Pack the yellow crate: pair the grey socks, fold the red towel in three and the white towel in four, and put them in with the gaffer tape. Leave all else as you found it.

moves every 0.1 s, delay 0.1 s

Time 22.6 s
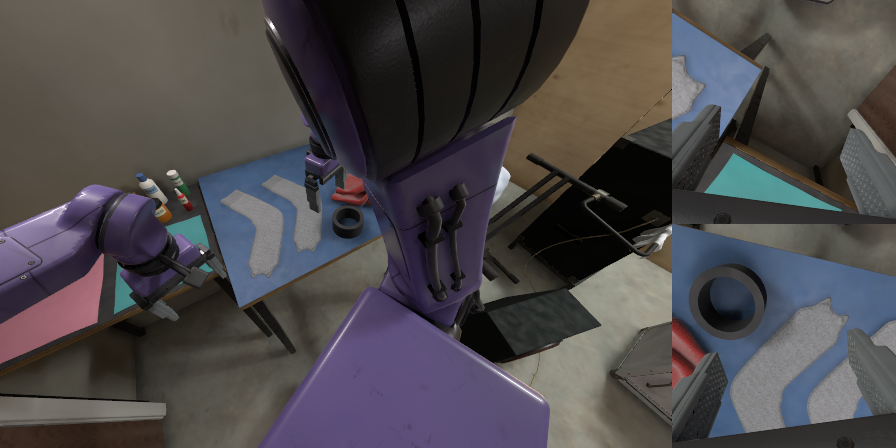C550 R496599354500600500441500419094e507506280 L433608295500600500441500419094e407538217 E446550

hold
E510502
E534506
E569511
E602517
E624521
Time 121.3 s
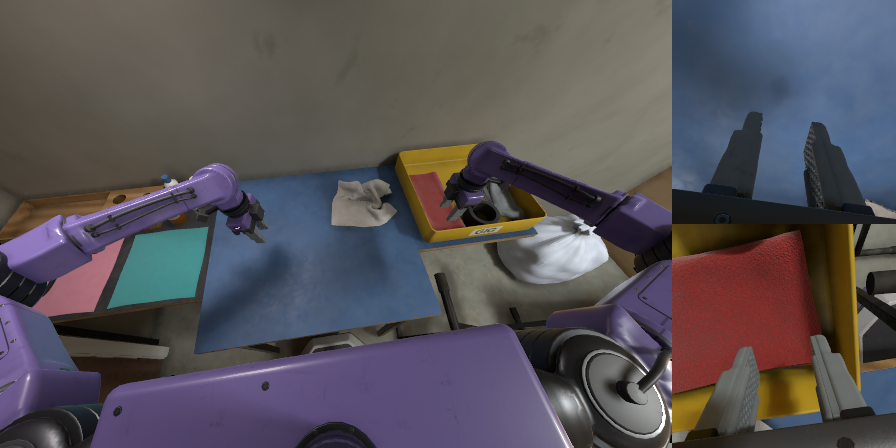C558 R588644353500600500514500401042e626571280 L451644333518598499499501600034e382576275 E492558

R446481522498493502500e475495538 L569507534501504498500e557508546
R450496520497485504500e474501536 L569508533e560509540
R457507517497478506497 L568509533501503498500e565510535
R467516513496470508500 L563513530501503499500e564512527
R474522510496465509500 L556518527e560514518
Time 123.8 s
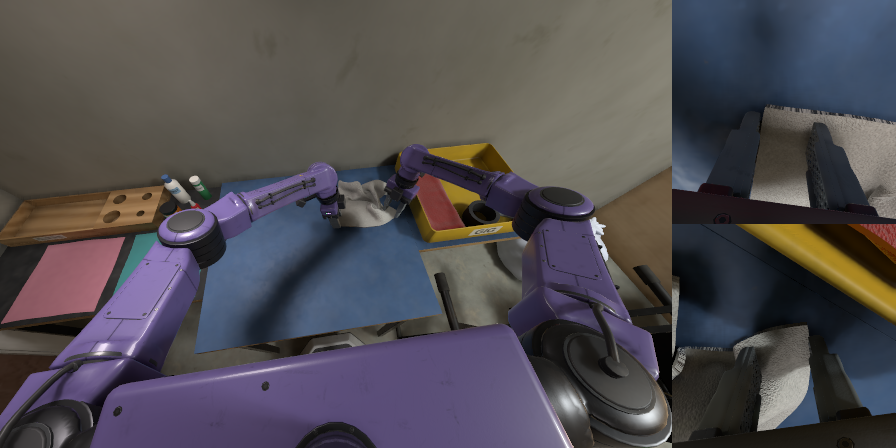C558 R551666367487598484577500436039e599585308 L503667358521598499506500600038e436591300 E492558

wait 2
L500503500
R500503499499499500495 L500503501500500500495
R501503499
R501504499499500499495 L499503501499500500495
L499503500
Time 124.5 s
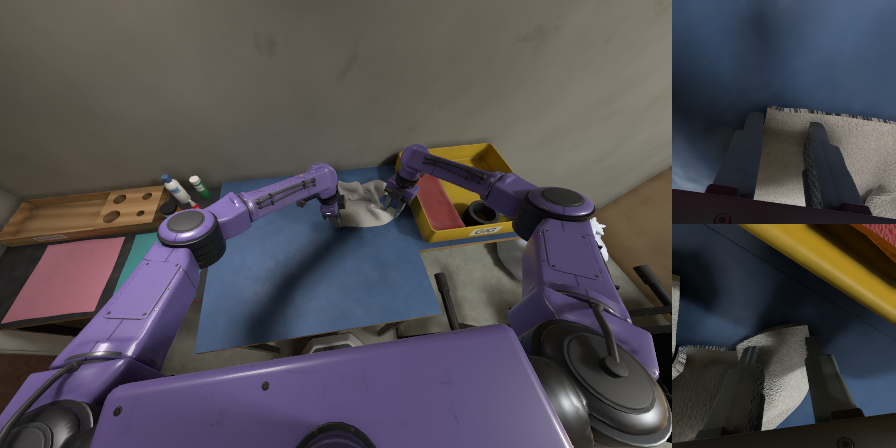C558 R551666367486598484578501437034e599585308 L503667358521598499507499600032e436591300 E492558

R501504500500500499495 L499504500499500500495
hold
R501504499499500499495 L500503500500500500495
R501504500499500499500
R501504500499500499495 L500504500499500501495
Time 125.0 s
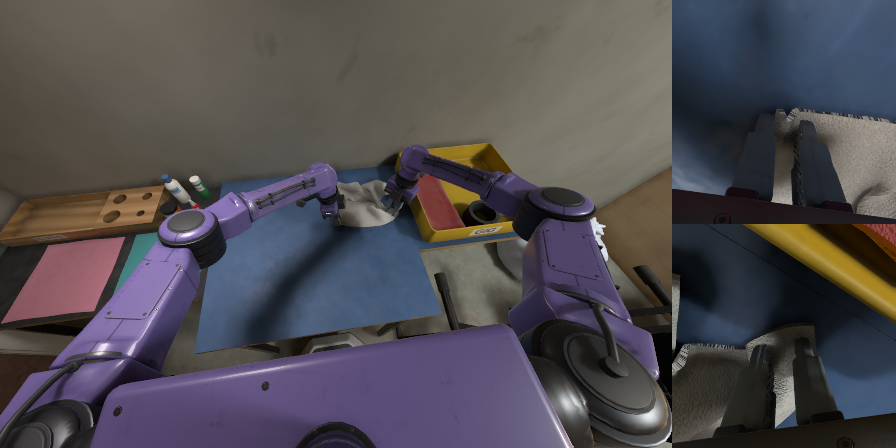C558 R551666367486598485577501437019e599585308 L503667359521598499507500600018e436591300 E492558

hold
R501504500499500500496 L499504499499500500496
R501504500
R501504500500500499497 L500504500499500500497
R501504500500500499500 L500504500
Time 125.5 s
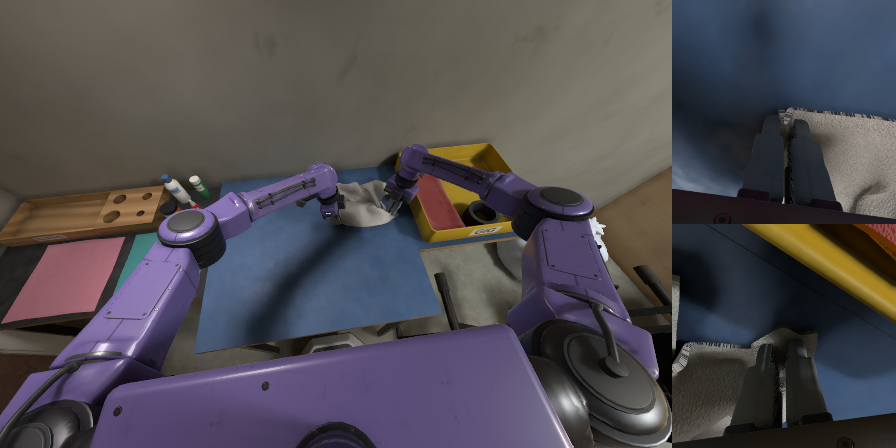C558 R551666368486598484577501437011e598585308 L502667358521598499507500600009e436591300 E492558

R502504499500500499497
hold
L500504500500500500497
R501504500
hold
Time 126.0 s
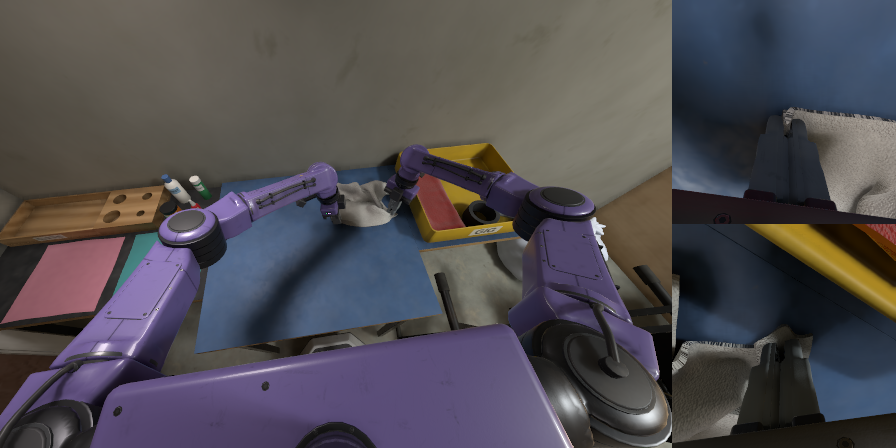C558 R551666367486598485577501437005e599585308 L503667358521598499506500600004e436591300 E492558

R501504500499500500505
hold
L500503500499500500505
hold
hold
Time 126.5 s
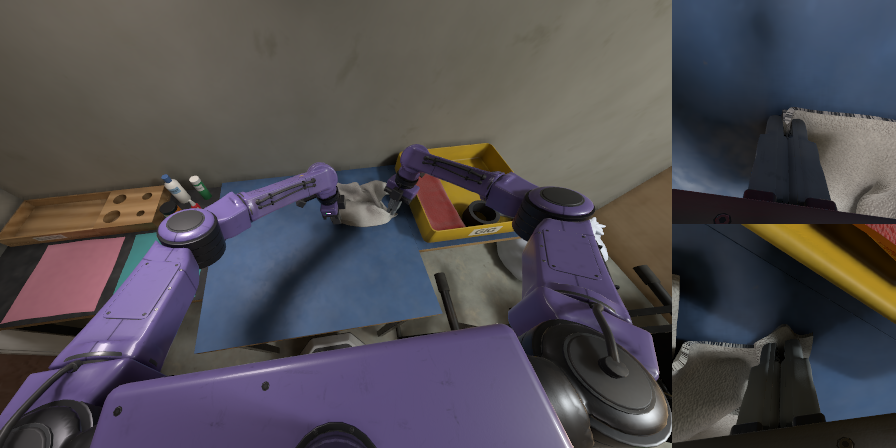C558 R551666368486598484577501437005e599585308 L503667358521598499506499600004e436591300 E492558

R501500500 L500500500
R501495499 L500495500
R501487497500502499500 L499487498
R500479494500505499500 L498478495500499500500
R498469489500509500500 L496469489500497500500e478484501
